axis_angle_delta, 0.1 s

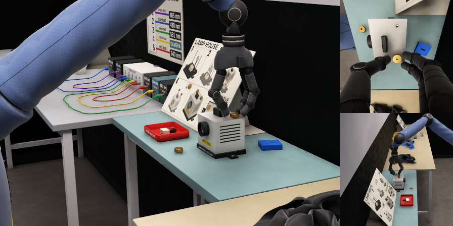R 799 10 134, 1 0 -100, 100 3 1, 26, tips 0 -25 177, 15 23 178, -15 24 178. Base. Camera 170 -1401 525, 29 92 -25, 95 -31 -3

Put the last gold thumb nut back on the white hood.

position: -0.3 0.2 2.0; rotation: -0.05 -0.05 1.00 5.5; gripper: 2.6; thumb: 0.0 0.1 0.0; index: 0.0 0.1 0.0; middle: 0.0 0.0 0.0
base: 0.0 0.0 0.0
